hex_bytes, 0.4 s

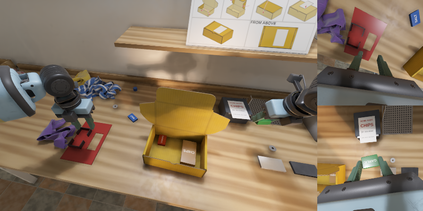R 372 390 318, 0 92 40, 100 -1 1, 47. L -281 440 324, 0 100 0, 100 0 0, 43. Base. Head 0 46. Camera 571, 0 71 70, 100 0 0

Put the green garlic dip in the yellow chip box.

8008008008008008009E08008008008008008009B95048B25E3800800
